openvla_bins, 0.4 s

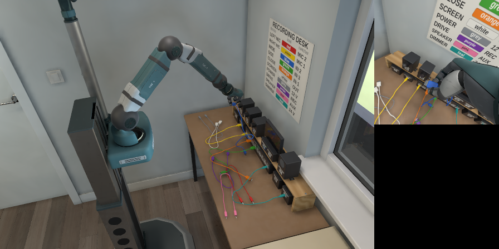R 264 -121 1587, -2 61 79, 97 -17 15, 7, tips 15 32 125, 16 62 125, 7 45 63. Base. Camera 1219, -9 -79 -60

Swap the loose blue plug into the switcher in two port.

130 78 74 105 114 125 0 128 128 128 128 128 128 128 128 128 128 128 128
